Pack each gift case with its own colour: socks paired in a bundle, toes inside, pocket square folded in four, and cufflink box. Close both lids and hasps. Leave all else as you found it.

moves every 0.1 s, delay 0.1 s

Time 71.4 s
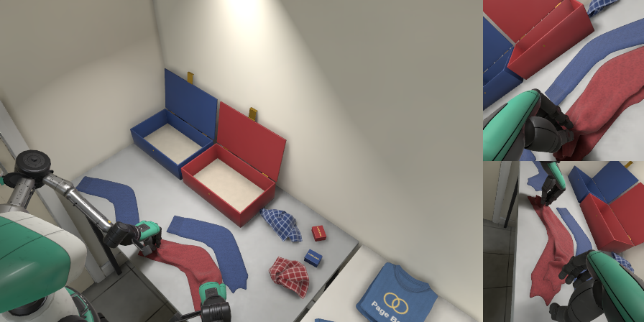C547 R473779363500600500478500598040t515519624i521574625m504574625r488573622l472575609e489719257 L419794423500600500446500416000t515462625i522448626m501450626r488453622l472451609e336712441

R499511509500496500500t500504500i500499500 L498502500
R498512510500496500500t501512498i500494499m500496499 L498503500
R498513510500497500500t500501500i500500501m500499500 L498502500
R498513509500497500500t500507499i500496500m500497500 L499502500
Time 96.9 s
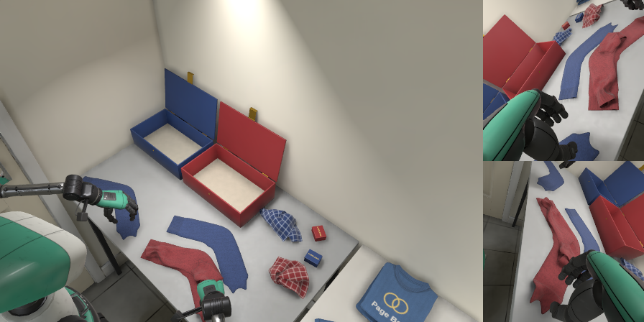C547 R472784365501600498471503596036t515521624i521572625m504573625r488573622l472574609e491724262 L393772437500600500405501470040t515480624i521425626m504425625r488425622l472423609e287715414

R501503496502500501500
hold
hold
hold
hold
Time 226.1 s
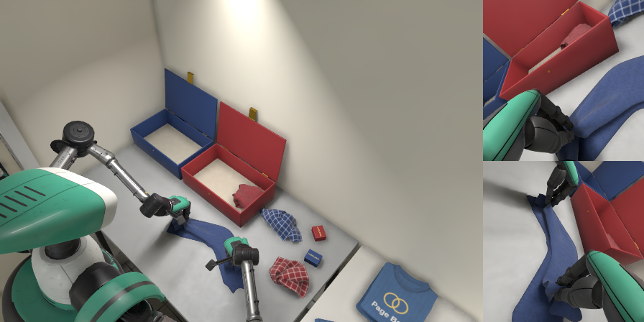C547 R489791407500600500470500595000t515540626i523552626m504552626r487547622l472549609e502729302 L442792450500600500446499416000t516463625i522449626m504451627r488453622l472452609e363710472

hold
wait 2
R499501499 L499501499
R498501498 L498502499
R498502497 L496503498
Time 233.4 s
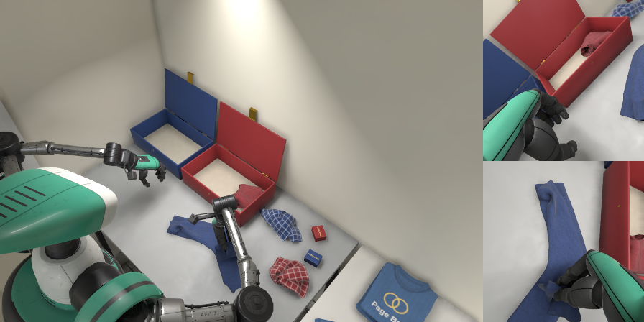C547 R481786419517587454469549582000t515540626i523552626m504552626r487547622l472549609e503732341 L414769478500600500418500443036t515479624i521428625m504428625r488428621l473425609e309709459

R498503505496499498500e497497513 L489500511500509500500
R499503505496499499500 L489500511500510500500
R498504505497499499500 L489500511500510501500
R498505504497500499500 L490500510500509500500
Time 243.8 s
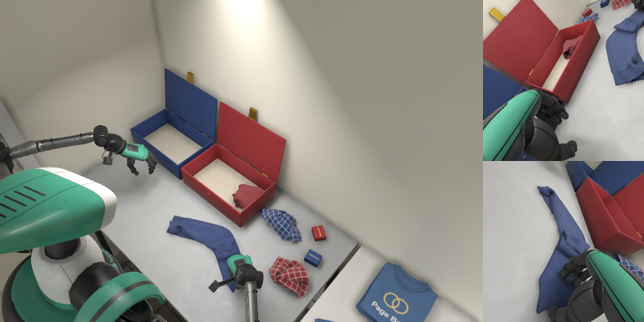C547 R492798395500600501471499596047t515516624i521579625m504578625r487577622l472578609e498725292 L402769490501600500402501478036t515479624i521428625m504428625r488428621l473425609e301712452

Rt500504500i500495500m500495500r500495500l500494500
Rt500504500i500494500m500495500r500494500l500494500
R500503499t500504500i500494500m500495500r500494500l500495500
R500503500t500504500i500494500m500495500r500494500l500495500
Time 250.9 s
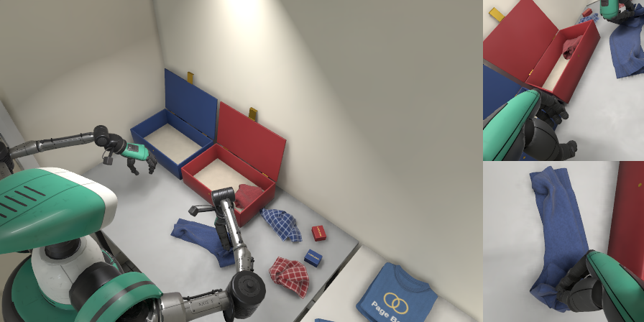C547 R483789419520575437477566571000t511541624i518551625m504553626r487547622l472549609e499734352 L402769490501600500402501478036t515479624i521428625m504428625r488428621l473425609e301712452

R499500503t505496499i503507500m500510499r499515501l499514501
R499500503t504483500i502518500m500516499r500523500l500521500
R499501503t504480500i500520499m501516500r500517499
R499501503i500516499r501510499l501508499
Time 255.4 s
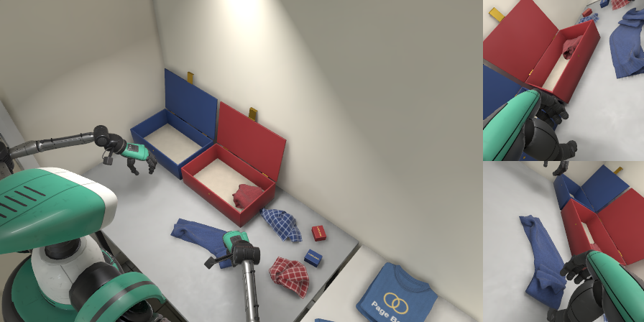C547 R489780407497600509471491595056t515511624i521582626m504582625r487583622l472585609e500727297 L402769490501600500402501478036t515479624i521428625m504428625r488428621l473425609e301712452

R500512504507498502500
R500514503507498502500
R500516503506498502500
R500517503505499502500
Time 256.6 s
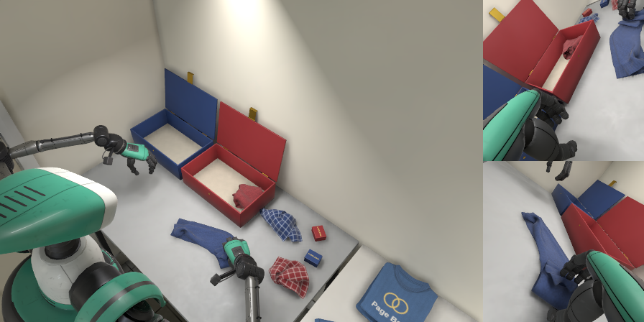C547 R488795411492597524467474591056t515511624i521582626m504582625r487583622l472585609e498733298 L402769490501600500402501478036t515479624i521428625m504428625r488428621l473425609e301712452

hold
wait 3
R501499500
hold
hold
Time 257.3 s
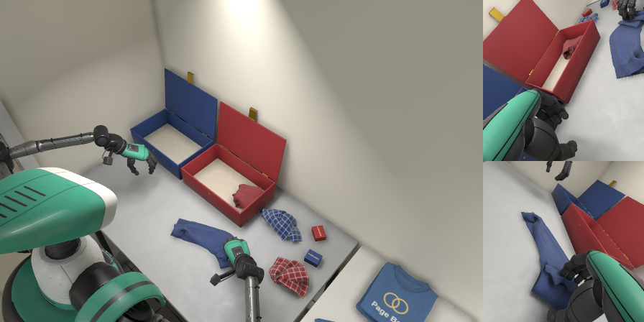C547 R488795411492597524468474591056t515511624i521582626m504582625r487583622l472585609e498733298 L402769490501600500402501478036t515479624i521428625m504428625r488428621l473425609e301712452

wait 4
R500501500
R499502501
R499503501
hold
R500502500
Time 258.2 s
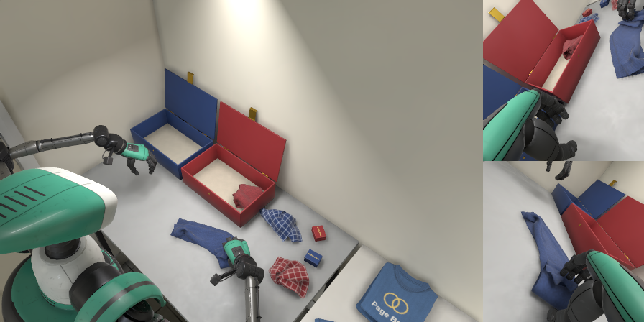C547 R488795411492597524468474591056t515511624i521582626m504582625r487583622l472585609e498734298 L402769490501600500402501478036t515479624i521428625m504428625r488428621l473425609e301712452

R500502500
R500503500
R500503500
hold
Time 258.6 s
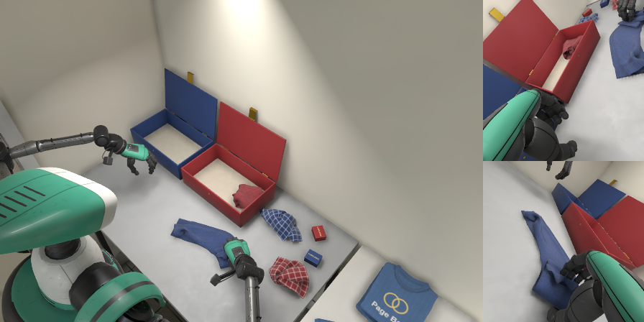C547 R488796411492597524468474591056t515511624i521582626m504582625r487583622l472585609e498734298 L402769490501600500402501478036t515479624i521428625m504428625r488428621l473425609e301712452

hold
R499502500
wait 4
Rt500505500i500495500m500495500r500495500l500494500
R500502501
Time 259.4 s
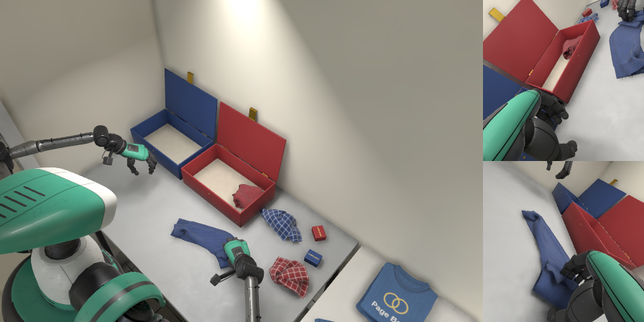C547 R488796411492597524468475591055t515511624i521582626m504582625r487582622l472584609e498734298 L402769490501600500402501478036t515479624i521428625m504428625r488428621l473425609e301712452

Ri500495500m500495500r500495500l500494500
Rt500504500i500495500m500495500r500495500l500494500
Rt500504500i500495500m500495500r500495500l500494500
Rt500504500i500494500m500495500r500495500l500494500
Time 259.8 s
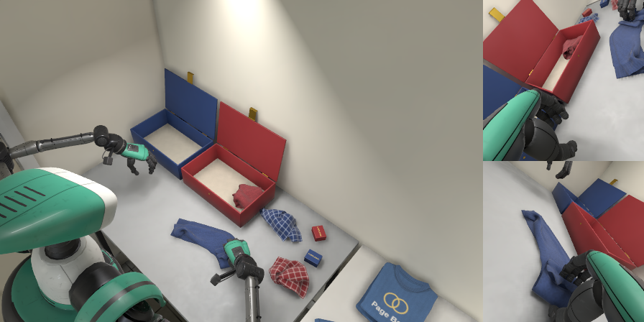C547 R488796412492597524468475591044t515516624i521575626m504575625r487575622l472575609e498734298 L402769490501600500402501478036t515479624i521428625m504428625r488428621l473425609e301712452

R499501500t500504500i500494500m500495500r500495500l500494500
R499502500t500504500i500494500m500495500r500494500l500495500
Rt500504500i500494500m500495500r500495500l500495500
Rt500504500i500494500m500495500r500494500l500495500
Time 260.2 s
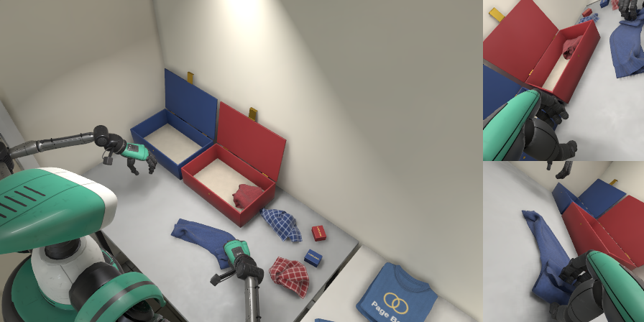C547 R488797412492597524468475591033t515520624i521568626m504569625r487569622l472568609e498734298 L402769490501600500402501478036t515479624i521428625m504428625r488428621l473425609e301712452

Rt500505500i500494500m500495500r500494500l501495500
Rt500505500i500493500m500495500r500494500l501495500
R500502500t500505500i500493499m500495500r500494500l500495500
Rt500505500i500492499m500495500r500494500l500495500
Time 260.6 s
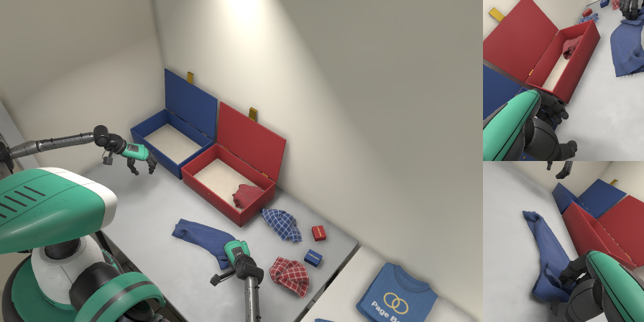C547 R488797412492597524468474591022t515525624i521561626m504564625r487561622l473562609e498735298 L402769490501600500402501478036t515479624i521428625m504428625r488428621l473425609e301712452

Rt500505500i500493499m500495500r500494500l500495500
R500502500t500506500i500494500m500495500r500494499l500495500
Rt500506500i500493500m500494500r500494499l500495500
Rt500507500i500492499m500494500r500494500l500495500
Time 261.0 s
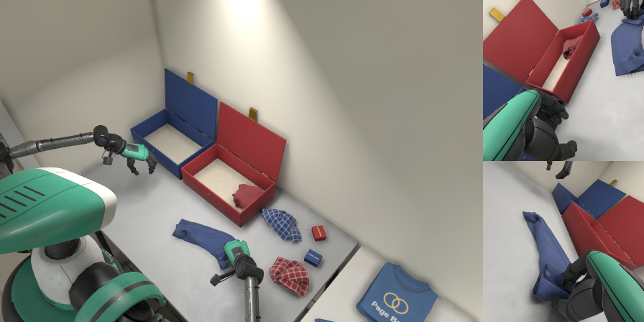C547 R488797412492597525468474591013t515529625i521556627m504559626r487554622l472555609e498735299 L402769490501600500402501478036t515479624i521428625m504428625r488428621l473425609e301712452

Rt500508499i500492498m500494499r500495500l500495500
Rt500504499i500496499m500493499r501495500
Rt500515496i499490497m500495498
Rt502526491i498484494m500493496
Rt503535486i498480491m500491495r500498499
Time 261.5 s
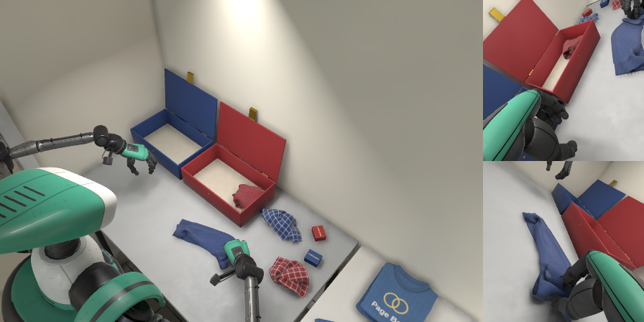C547 R488796412492597525468474591008t515530625i522553626m504555626r488549622l472550609e498735299 L402769490501600500402501478036t515479624i521428625m504428625r488428621l473425609e301712452

hold
hold
Ri499480491
hold
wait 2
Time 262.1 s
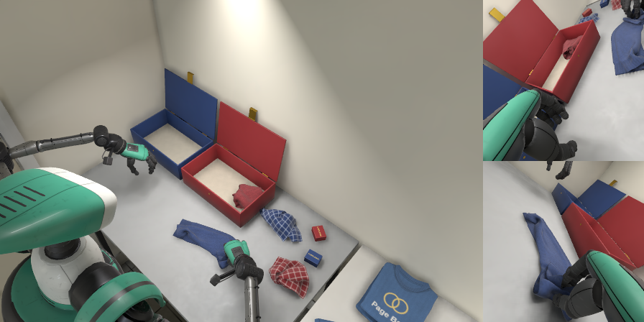C547 R488797412492597525468474591005t516533625i522552626m503554625r487548622l472549609e498735299 L402769490501600500402501478036t515479624i521428625m504428625r488428621l473425609e301712452

hold
hold
hold
R500504500
hold
R500503499
R500503499
hold
hold
hold
hold
hold
R500503499
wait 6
R500502499
R500499500498500500500
R500495501497500499500
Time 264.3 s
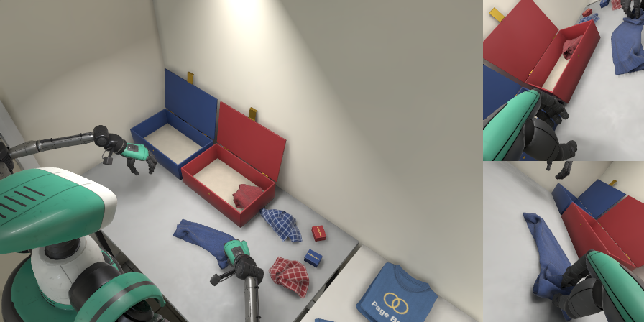C547 R488796412492597524468474591005t516533625i522552626m503554626r487548622l472549609e498735299 L402769490501600500402501478036t515479624i521428625m504428625r488428621l473425609e301712452

R499491502496499499500
R499488503495499499500
R499487504495499499500
R498487505494499498500
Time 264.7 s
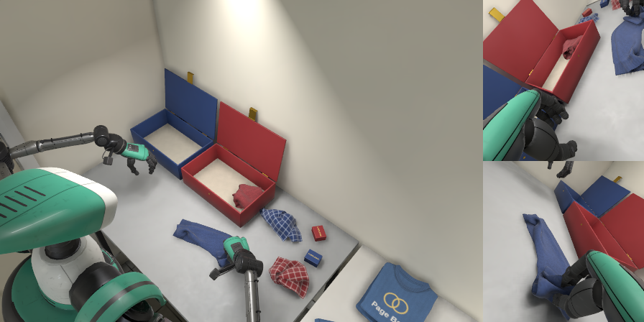C547 R487793413493598519467480592004t516534625i523552626m503554626r487548622l472549609e499734300 L402769490501600500402501478036t515479624i521428625m504428625r488428621l473425609e301712452

R498487505494498497500
R498487505494497497500
R497488505494496497500
R497489506494495497500
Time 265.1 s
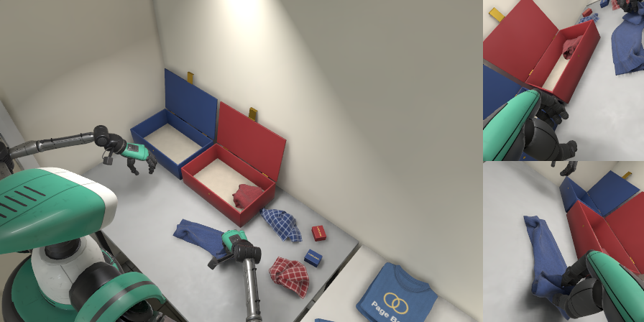C547 R487788414496599510463489592004t516534625i523552626m503554626r487548622l472549609e501734304 L402769490501600500402501478036t515479624i521428625m504428625r488428621l473425609e301712452

R496491506494495497500
R497493506494495497500
R497495505494495498500
R497496505495494498500
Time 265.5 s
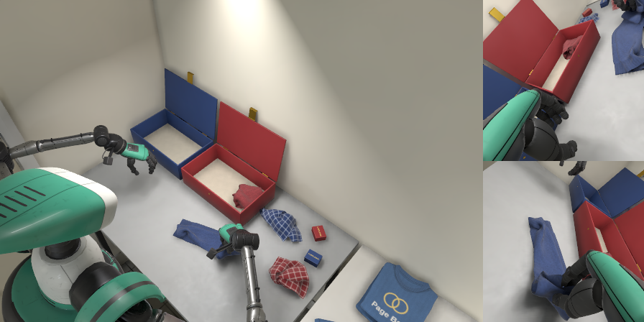C547 R485785417499600502457498590004t516534625i523552626m503554626r487548622l472549609e502734311 L402769490501600500402501478036t515479624i521428625m504428625r488428621l473425609e301712452

R497497504496495498500
R497498503498496498500
hold
hold
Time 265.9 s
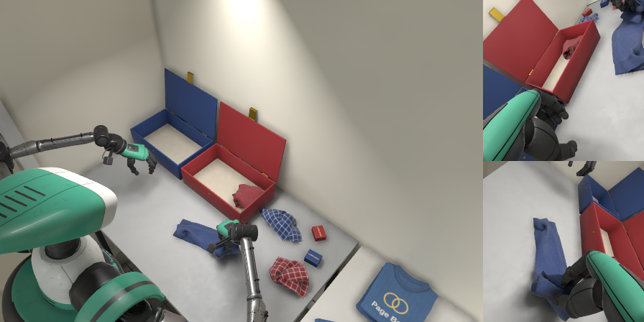C547 R484784418501600497451503587004t516534625i523552626m503554625r487547622l472549609e503735316 L402769490501600500402501478036t515479624i521428625m504428625r488428621l473425609e301712452

hold
R499498502498499499500
R497497503497498499500
R495495505496496498500
R495495505496495497500
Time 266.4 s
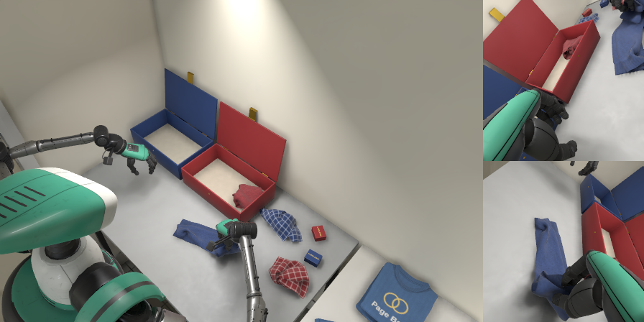C547 R484783418502600495450505586004t516534625i523552626m503554625r487547622l472549609e503735318 L402769490501600500402501478036t515479624i521428625m504428625r488428621l473425609e301712452

R494495507496495496500
R493495507495495496500
R492495508494494496500
R492495508494494496500
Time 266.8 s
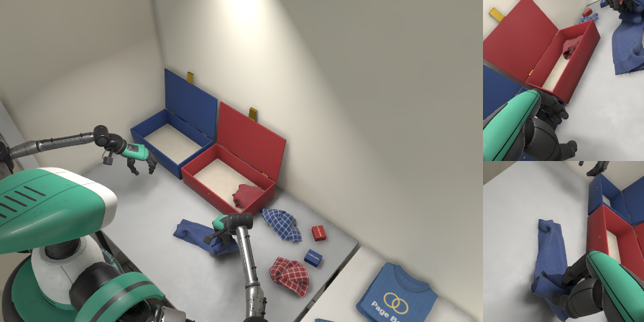C547 R482782421507599489445513582004t516534625i523552626m503554625r487547622l472549609e504735325 L402769490501600500402501478036t515479624i521428625m504428625r488428621l473425609e301712452

R491496509494493495500
R490497508494493495500t502532486
R490498509493493494500
R490500509493493494500
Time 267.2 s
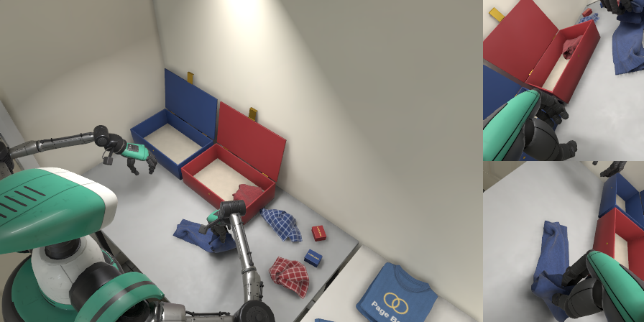C547 R479780424515597482438523575004t517533625i523552626m503553625r487547622l472549609e503735335 L402769490500600500402501478036t515479624i521428625m504428625r488428621l473425609e301712452

R490501508493493494500
R489502508494492494500
R488503507494492493500
R488504507494492492500
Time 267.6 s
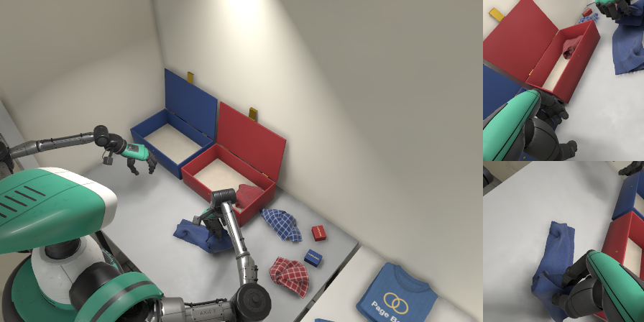C547 R475780427524594475434535566004t517533625i522552626m503553625r487547622l472549609e501734345 L402769490500600500402501478036t515479624i521428625m504428625r488428621l473425609e301712452

R488505506494493492500
R488505506494493492500
R488505506494493493500m501492496e491494523
R489506506494494493500
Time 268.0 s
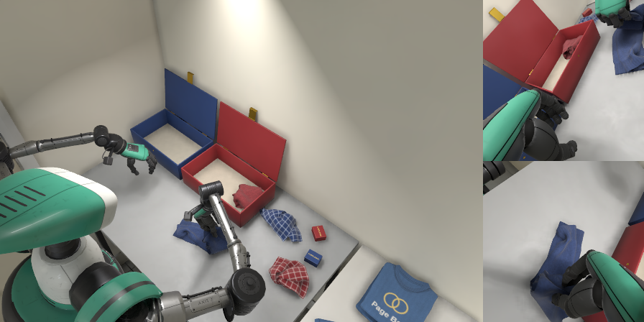C547 R471782430537588470432548556004t517533625i522552626m503553625r487547622l472549609e498733355 L402769490500600500402501478036t515479624i521428625m504428625r488428621l473425609e301712452

R490506505495494493500
R491507504495494493500
R492507504496495493500
R492508504497496494500
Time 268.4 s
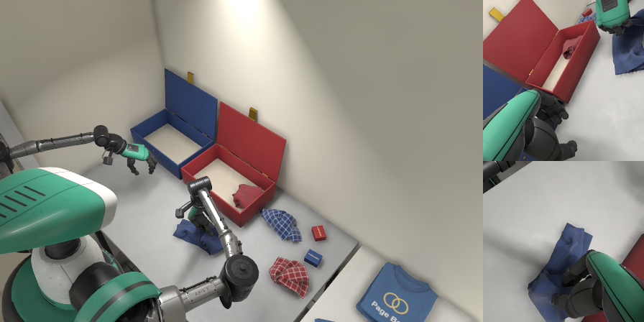C547 R467785432548581467433558545004t517533625i522552626m503553625r487547622l472549609e494731363 L402769490501600500402501478036t515479624i521428625m504428625r488428621l473425609e301712452

R492508503497496495500
R494507502497496495500
R495506502497496495500
R496505502498497496500
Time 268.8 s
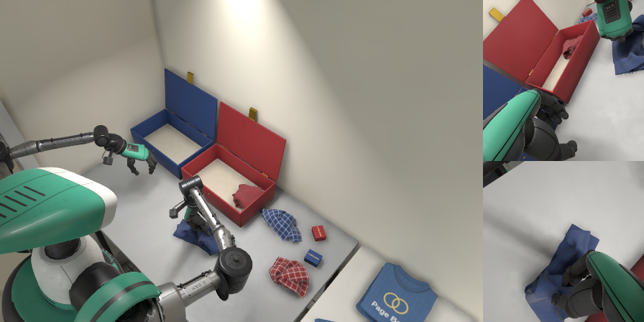C547 R464788433556576466435565539004t517533625i522552626m503552625r487547622l472549609e491732368 L402769490501600500402501478036t515479624i521428625m504428625r488428621l473425609e301712452

R497503501
hold
hold
hold
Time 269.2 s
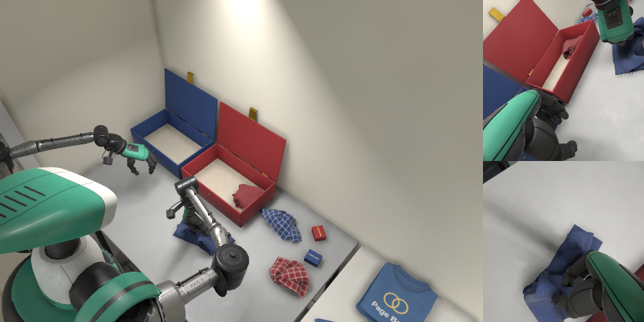C547 R463789433559573466436568536004t517533625i522552626m503552625r487547622l472549609e489732370 L402769490501600500402501478036t515479624i521428625m504428625r488428621l473425609e301712452

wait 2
R499499500t501529488i497484493m501495497r500502500l500502500
R498499501t499513495i498498498m501505500r500507500l498508501
R497499501t498495499i499513501m501515501r499518501l498519501
R498499501t498488499i499514499m501512500r500521501l500519500
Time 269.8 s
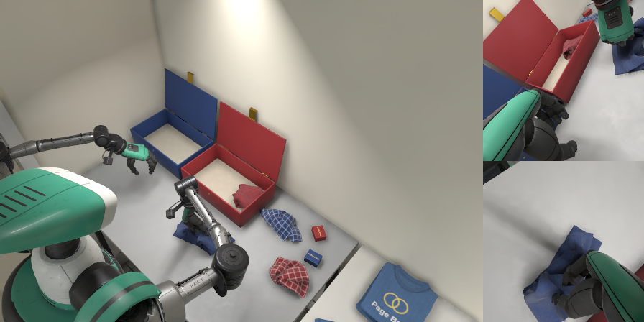C547 R463789434559573466436568536006t517534625i522555626m504557625r487552622l471555610e489732370 L402769490501600500402501478036t515479624i521428625m504428625r488428621l473425609e301712452

R498499501t499485500i499518499m500515500r501514500
R498500501t499490500i500512499m500508500r501509499l501508499
R498500501t500497500i500506500l501505500
R498500501l501503500
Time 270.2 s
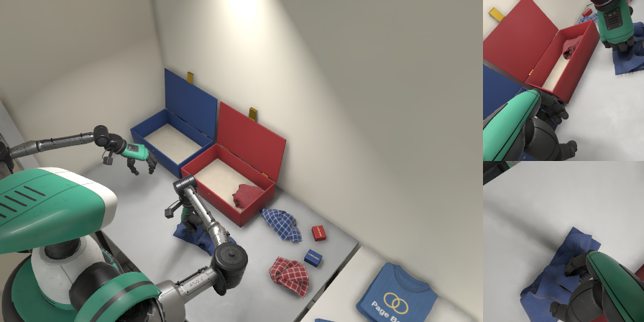C547 R462789434559573466436568536037t515521624i521573625m504572625r488571622l471573609e488732371 L402769490501600500402501478036t515479624i521428625m504428625r488428621l473425609e301712452

Ri500499500
hold
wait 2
R497495501500500501500t500494500i500506500m500506500r500506500l500506500
R494491502t500490500i500510500m500510500r500510500l501508500
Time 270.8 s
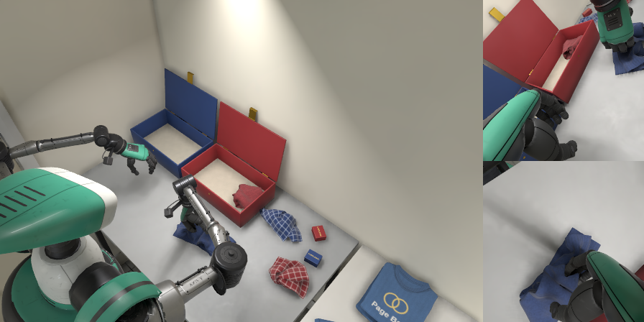C547 R461789434559573466436568536037t515521624i521573625m504573625r488573621l472575609e488732371 L402769490501600500402501478036t515479624i521428625m504428625r488428621l473425609e301712452

R492486503501501502500l501507500
R492485504502501503500l500505500
R493483504503501503500
R494484503503501504500
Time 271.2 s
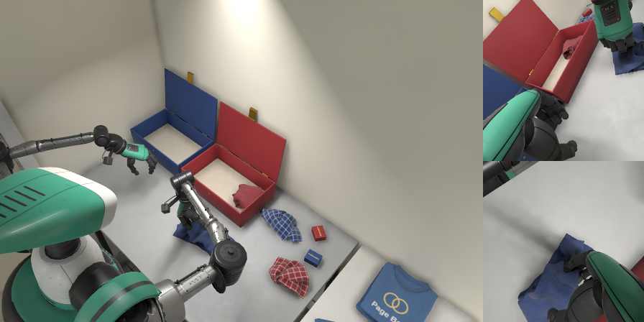C547 R458784436557576467434565538056t515511624i521582625m504582625r488582621l473584610e488731372 L402769490501600500402501478036t515479624i521428625m504428625r488428621l473425609e301712452

R496484501503501505500
R499486500503502505500
R503487498504502506500
R507488496504503508500
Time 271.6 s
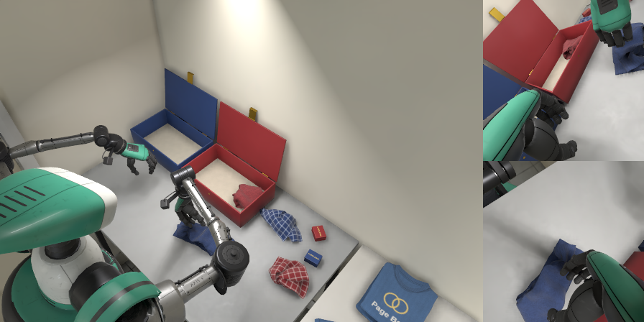C547 R457778437551580469431559542056t515511624i521582625m504582625r488582621l472585610e489729371 L402769490501600500402501478036t515479624i521428625m504428625r488428621l473425609e301712452

R511489494505504509500
R514489493506504510500
R517490491507505511500
R519490490507505511500e517502469
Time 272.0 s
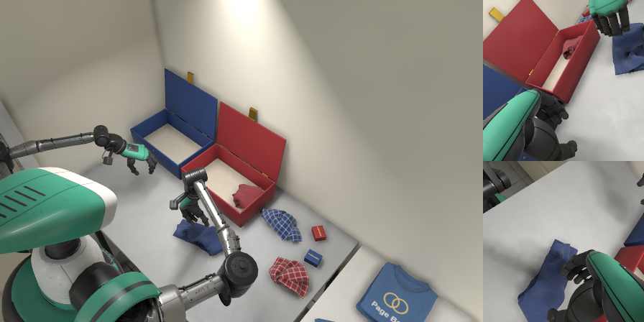C547 R461773434539589474427546550056t515511624i521582625m504582625r488582621l472585610e494730364 L402769490501600500402501478036t515479624i521428625m504428625r488428621l473425609e301712452

R520492489507505511500e516502467
R519493489508505511500
R518495489508505511500
R518497490508504511500
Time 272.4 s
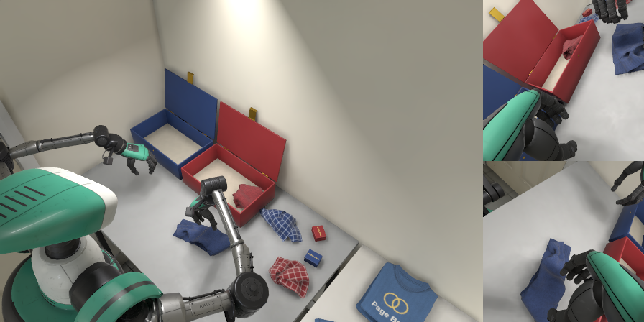C547 R468770430523596483425529559056t515511624i521582625m504582625r488582621l472585610e500732351 L402769490501600500402501478036t515479624i521428625m504428625r488428621l473425609e301713452

R516500490508504510500
R515501491508504509500
R514503491507504509500
R514504491507504509500
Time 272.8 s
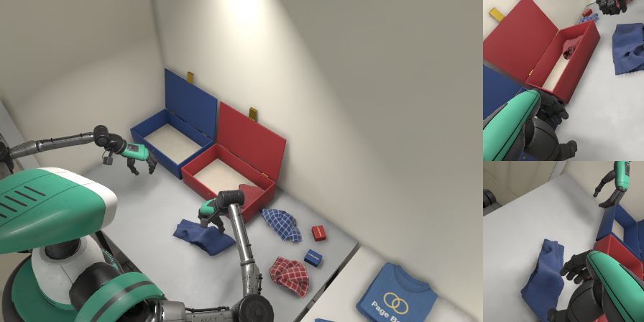C547 R474770427509599493425512566056t515511624i521582625m504582625r488582621l472585610e503734338 L402769490501600500402501478036t515479624i521428625m504428625r488428621l473425609e301713452

R512505491507503508500
R512506492507503507500
R511507493506503507500
R510507493506503507500
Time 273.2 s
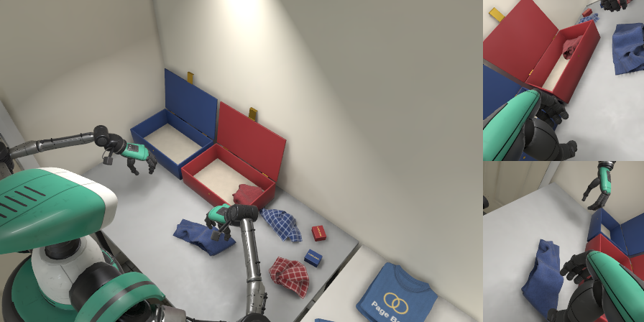C547 R479773424498600503428497570056t515511624i521582625m504582625r488582621l472585610e503737327 L402769490501600500402501478036t515479624i521428625m504428625r488428621l473425609e301713452

R509506494506503506500
R509506494505502505500
R507506495504502504500
R505505496503502504500
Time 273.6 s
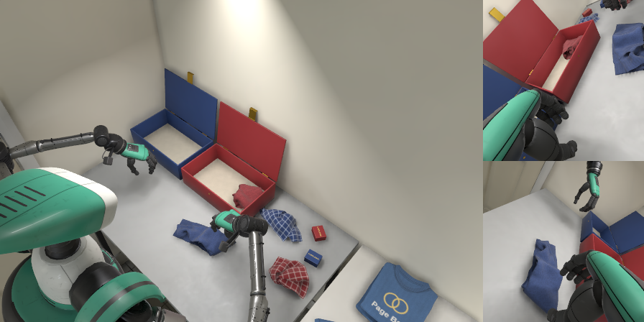C547 R482775422490599510431486571056t515511624i521582625m504582625r488582621l472585610e502739320 L402769490501600500402501478036t515479624i521428625m504428625r488428621l473425609e301713452

R503503498
hold
hold
hold
hold
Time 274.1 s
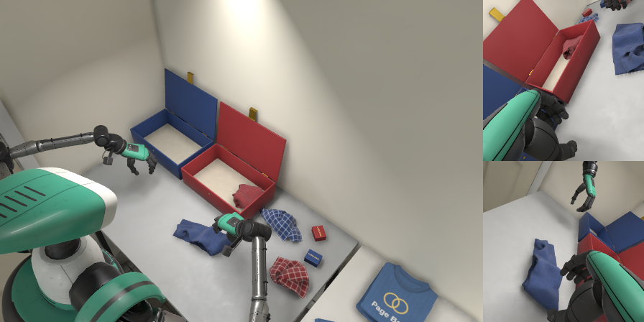C547 R483776421488598512433483572056t515511624i521582625m504582625r488582621l472585610e502739317 L402769490501600500402501478036t515479624i521428625m504428625r488428621l473425609e301712452

R498502500501500500500
R497505501501501501500
R496508501502502501500
R496509502502503502500
R495511502502503502500
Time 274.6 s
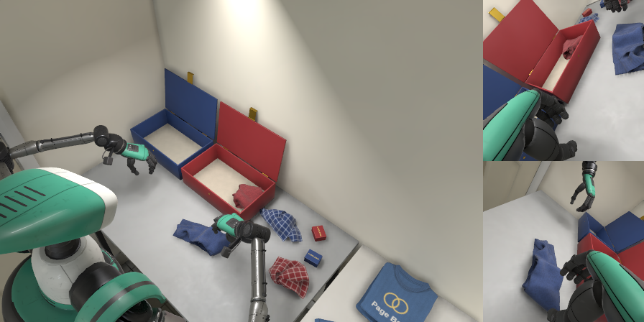C547 R482778421487598514434481573056t515511624i521582625m504582625r488582621l472585610e501740317 L402769490501600500402501478036t515479624i521428625m504428625r488428621l473425609e301712452

R495512502502504502500
R495514503502503501500
R496514503502503501500
R496515503502502501500
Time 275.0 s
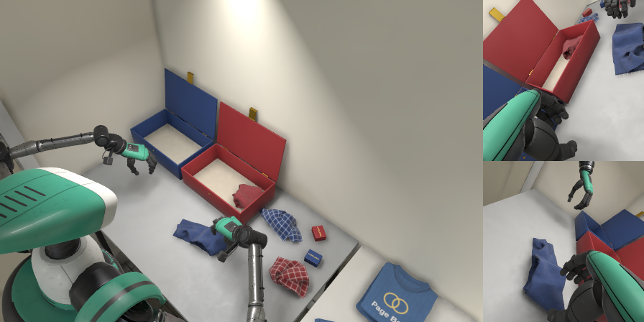C547 R480783423486597517438477575056t515511624i521582625m504582625r488582621l472585610e500743315 L402769490501600500402501478036t515479624i521428625m504428625r488428621l473425609e301712452

R497515502501502501500
R498514502501502501500e498503500
R498513501e499502500
R498513501
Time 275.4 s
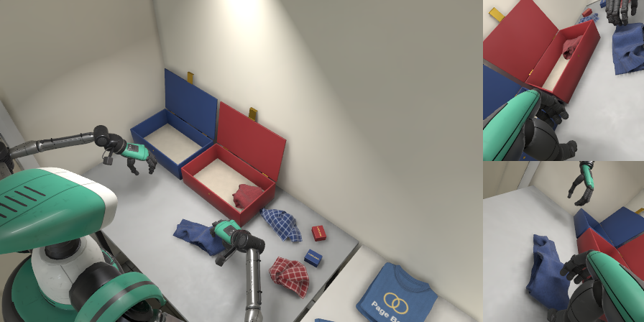C547 R479789424485597519440475576056t515511624i521582625m504582625r488582621l472585610e499745315 L402769490501600500402501478036t515479624i521428625m504428625r488428621l473425609e301712452

R498512501501500500500
R500509502
R500507501
hold
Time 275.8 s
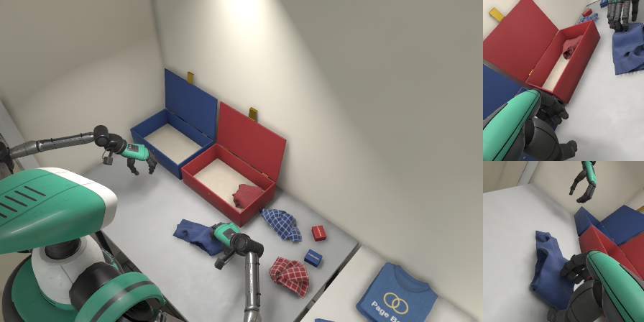C547 R478794424484597521441474576056t515511624i521582625m504582625r488582621l472585610e498746315 L402769490501600500402501478036t515479624i521428625m504428625r488428621l473425609e301713452

hold
R500500500
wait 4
R499501500
R499502500
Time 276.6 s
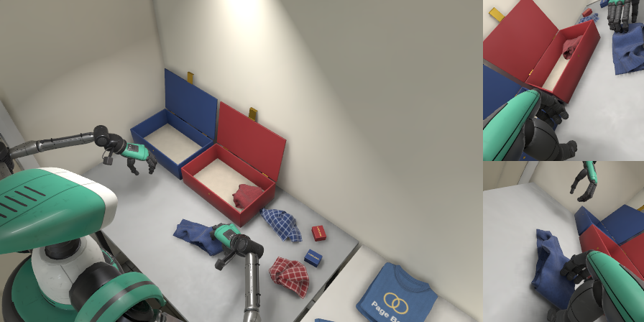C547 R478795424485597521441474576056t515511624i521582625m504582625r488582621l472585610e498747315 L402769490501600500402501478036t515479624i521428625m504428625r488428621l473425609e301713452

R499503501
R500503501
hold
R500502500
